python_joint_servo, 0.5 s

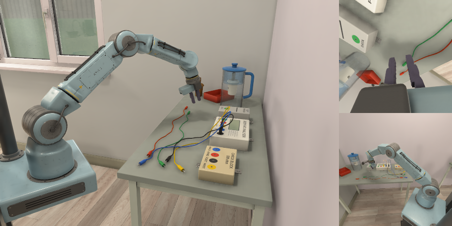R joints -11 49 -14 65 -11 59 84, 753 35 903, 28 -9 -96, -95 14 -29, 21. Torso joints 425. Base. Camera -16 -880 1268, 51 78 -35, 84 -55 0
arm.servo_j([-0.200, 0.850, -0.239, 1.138, -0.188, 1.038, 1.465])
arm.gripper.move(0.021)
torso.move(0.425)
base.move(0.000, 0.000, 0.000)

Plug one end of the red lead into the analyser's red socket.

arm.servo_j([-0.171, 0.886, -0.149, 1.090, 0.058, 0.948, 1.660])
